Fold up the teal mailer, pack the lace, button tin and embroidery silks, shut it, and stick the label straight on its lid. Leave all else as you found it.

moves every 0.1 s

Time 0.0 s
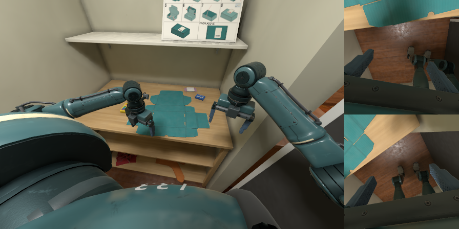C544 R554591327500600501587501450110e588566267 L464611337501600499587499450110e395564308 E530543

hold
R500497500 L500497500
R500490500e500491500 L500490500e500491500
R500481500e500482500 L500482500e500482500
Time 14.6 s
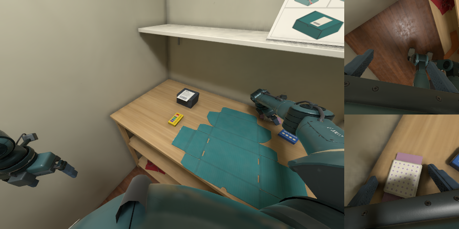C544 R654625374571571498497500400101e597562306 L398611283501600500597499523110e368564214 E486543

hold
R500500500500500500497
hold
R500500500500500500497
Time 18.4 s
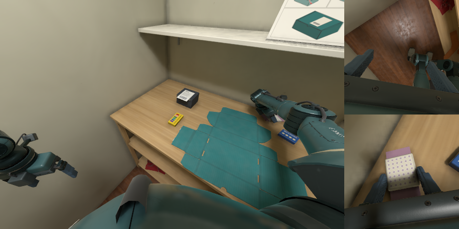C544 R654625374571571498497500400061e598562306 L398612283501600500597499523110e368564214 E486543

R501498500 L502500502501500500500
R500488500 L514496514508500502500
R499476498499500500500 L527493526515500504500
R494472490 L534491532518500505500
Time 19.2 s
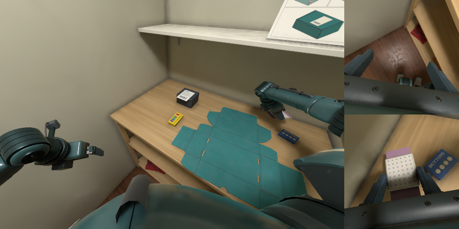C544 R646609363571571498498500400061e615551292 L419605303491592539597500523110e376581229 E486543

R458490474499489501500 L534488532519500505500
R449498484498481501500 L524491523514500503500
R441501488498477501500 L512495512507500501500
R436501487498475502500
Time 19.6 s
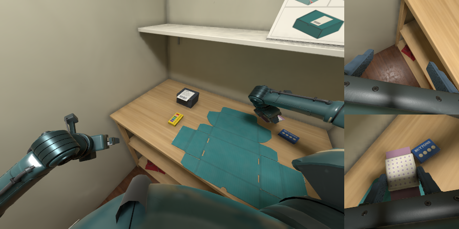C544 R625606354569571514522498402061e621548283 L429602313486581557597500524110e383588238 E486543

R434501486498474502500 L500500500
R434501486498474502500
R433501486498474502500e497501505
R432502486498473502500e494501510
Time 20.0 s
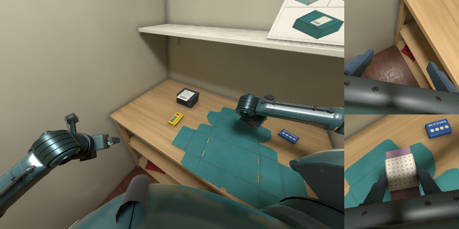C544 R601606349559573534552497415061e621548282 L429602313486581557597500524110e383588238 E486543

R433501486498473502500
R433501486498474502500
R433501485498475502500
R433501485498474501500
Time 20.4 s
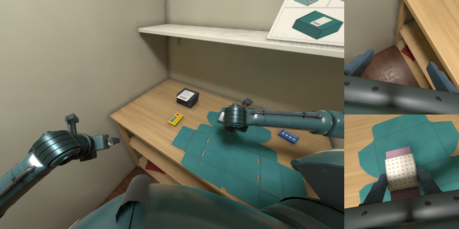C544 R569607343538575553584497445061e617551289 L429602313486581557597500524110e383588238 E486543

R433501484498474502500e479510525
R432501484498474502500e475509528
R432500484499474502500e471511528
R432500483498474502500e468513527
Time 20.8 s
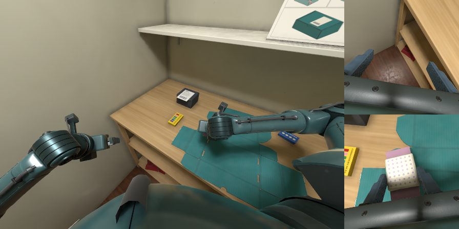C544 R540607336514577562598498481061e606556300 L429602313486581557597500524110e383588238 E486543

R433500482498474502500e465511526
R436500483498475501500e464508525
R445500485499479501500e467507520
R460500489499484501500e476506512
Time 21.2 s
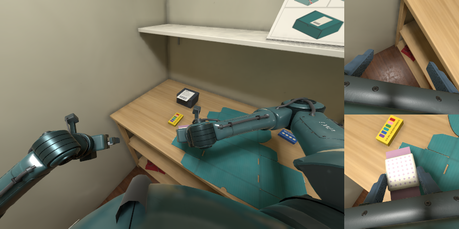C544 R513607329491579561599499516061e591560311 L429602313486581557597500524110e383588238 E486543

R480501494e489502506
hold
R500500500500500501500
hold
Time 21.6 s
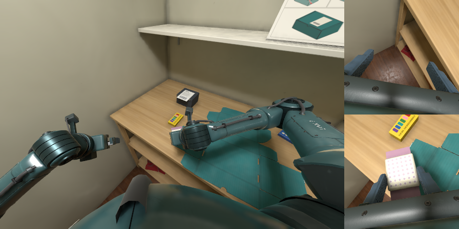C544 R508607327486579560597500523061e588561312 L429602313486581557597500524110e383588238 E486543

hold
R500499500 L500499500
R500494500e500494500 L500494500e499493500
R500486500e500486500 L500486500e499485500
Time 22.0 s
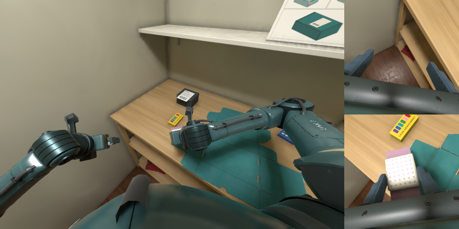C544 R508607327486579560597500523061e588561312 L429602313486581557597500524110e383588238 E486543

R500478500e500479500 L500479500e500479500
R500473500e500476500 L500474500e500477502
R500473500e500476501 L500473500e500477503
R500477500e500478500 L500477500e500479501
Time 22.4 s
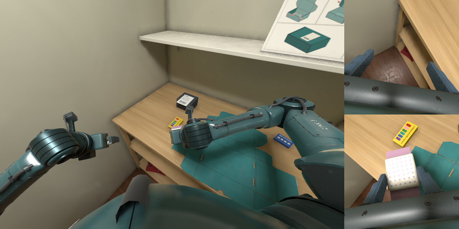C544 R508605327486579560597500523061e588561312 L429600313486581557597500524110e383588239 E486543

R500479500e500479500 L500479500e500479500
R500480501e500479500 L500480500e500479500
R500480500e500479500 L500480500e500479500
R500480500e500480500 L500480500e500479499
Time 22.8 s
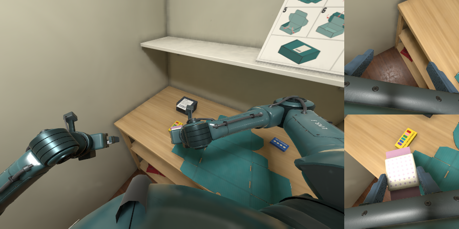C544 R508605327486579560597500523061e588561312 L429600313486581557597500524110e383588239 E486543

R500484500e500481499 L500483500e500480497
R500491500e500487499 L500491500e500486496
hold
R500500500
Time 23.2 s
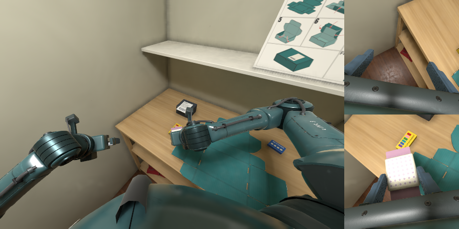C544 R508608327486579560597500523061e588561312 L429602313486581557597500524110e383588238 E486543

hold
hold
hold
B500501497
B501503488
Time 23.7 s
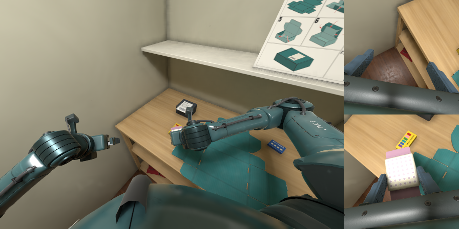C544 R508607327486579560597500523061e588561312 L429602313486581557597500524110e383588238 E486543

B503506476
B505509465
B506513454
B507515444
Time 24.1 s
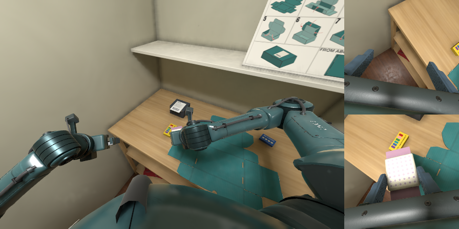C544 R508607327486579560597500523061e588561312 L429602313486581557597500524110e383588238 E486543

B509517436
B510518430
B510520425
B511520421
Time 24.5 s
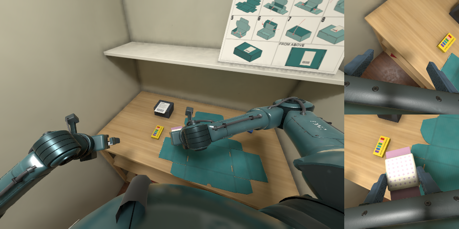C544 R508607327486579560597500523061e588561312 L429602313486581557597500524110e383588238 E486543

B511521420
B511521421
B511520423
B510518427
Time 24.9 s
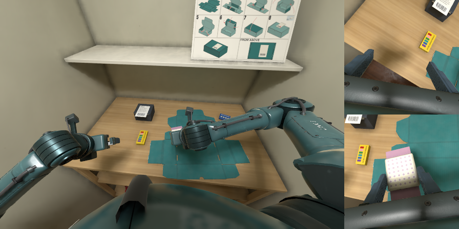C544 R508607328486579560597500523061e589561312 L429602313486581557597500524110e383588238 E486543

B509517434
B508515442
B506513451
B505510461
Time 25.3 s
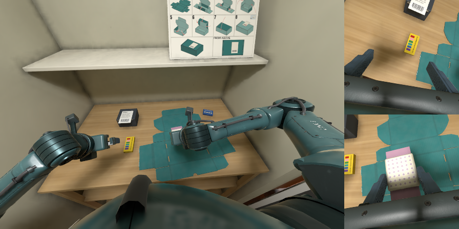C544 R508607327486579560597500523061e589561312 L429602313486581557597500524110e383588238 E486543

B503508472
B502505484
hold
hold
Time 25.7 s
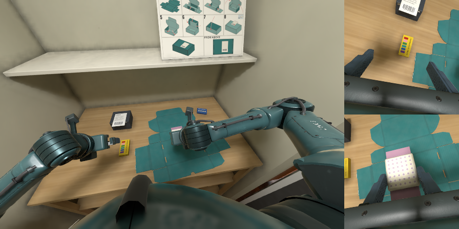C544 R508607328486579560597500523061e589561312 L429602313486581557597500524110e383588238 E486543

hold
hold
hold
R515514512494502492500
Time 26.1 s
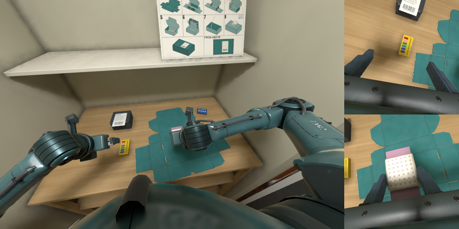C544 R508608328487580559597499523061e588561312 L429602313486581557597500524110e383588238 E486543

R530528525489504485500
R535529540485504482500
R532523549484502482500
R528512556485500486500
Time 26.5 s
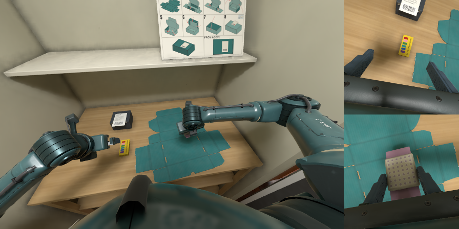C544 R523619346511591540596479521061e590558312 L429602313486581557597500524110e383588238 E486543

R525505558487497491500e493486507
R527499560489495496500
R531498558491492500500
R537500554494490504500
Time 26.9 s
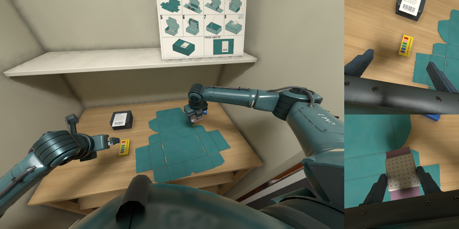C544 R535619370511596527592480533061e588554314 L429602313486581557597500524110e383588238 E486543

R543503548497488507500
R550508540499486509500
R555512533500486510500
R558516524501486510500
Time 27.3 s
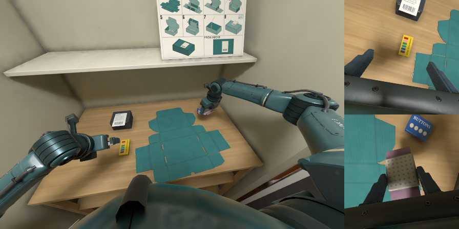C544 R556622387494596526586493550061e595555310 L429602313486581557597500524110e383588238 E486543

R557518518502487510500
R550517513502489508500
R539513508502491506500e504506496
R522507504502495504500
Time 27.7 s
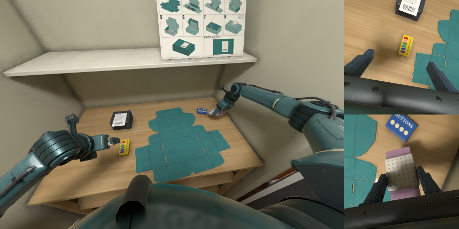C544 R576628391479594526579500562061e599559306 L429602313486581557597500524110e383588238 E486543

hold
R500500500
hold
R500503500
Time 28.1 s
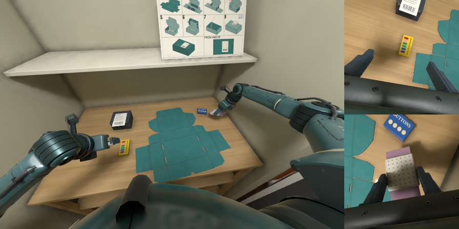C544 R577629392479594527578500562061e600559305 L429602313486581557597500524110e383588238 E486543

R500515500500499499500
R499528500
R499535499
R500535499
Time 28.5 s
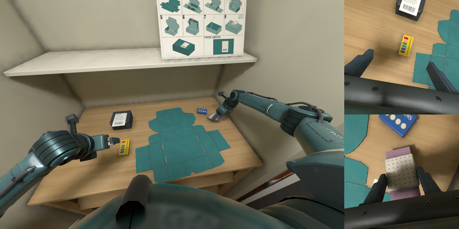C544 R577640391479594527578499563061e596564306 L429602313486581557597500524110e383588238 E486543

R500530500
R500523500500500500500
R500517499500500500496
R500513499499500500512
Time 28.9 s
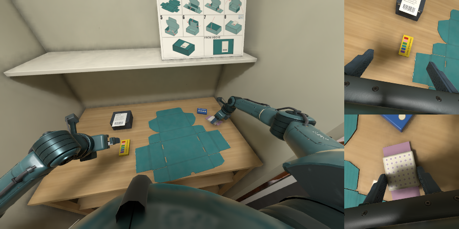C544 R577649392479594528578499563062e591569307 L429602313486581557597500524110e383588238 E486543

R500509499
hold
hold
hold
